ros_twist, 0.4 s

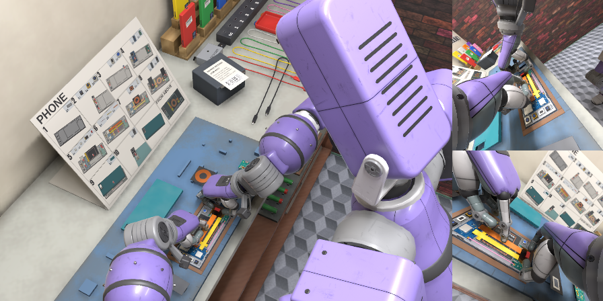R 414 -75 13, 0 0 -100, 100 -1 0, 12, tips 17 27 106, 17 65 107, 6 43 74, -10 40 66. L 426 52 29, 0 1 -100, 0 100 1, 0, tips 33 -78 94, 29 -110 122, 5 -40 64, -10 -38 59. Base. Camera 91 491 1057, 29 -56 -78, -88 -47 0

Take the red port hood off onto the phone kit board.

right_twist: {linear: {x: 0.000, y: 0.001, z: 0.000}, angular: {x: 0.00, y: 0.00, z: 0.00}}
right_gripper: {position: 0.005}
right_thumb: {thumb_x: 0.000, thumb_y: 0.011, thumb_z: -0.004}
right_index: {index_x: 0.002, index_y: -0.016, index_z: -0.005}
right_middle: {middle_x: 0.000, middle_y: 0.000, middle_z: -0.009}
right_ring: {ring_x: 0.000, ring_y: 0.000, ring_z: -0.008}
left_twist: {linear: {x: 0.000, y: 0.000, z: 0.000}, angular: {x: 0.00, y: 0.00, z: 0.00}}
left_gripper: {position: 0.000}
left_thumb: {thumb_x: 0.000, thumb_y: 0.000, thumb_z: 0.000}
left_index: {index_x: 0.000, index_y: -0.004, index_z: -0.003}
left_middle: {middle_x: 0.000, middle_y: 0.000, middle_z: 0.000}
left_ring: {ring_x: 0.000, ring_y: 0.000, ring_z: 0.000}
cmd_vel: {linear: {x: 0.000, y: 0.000}, angular: {z: 0.000}}
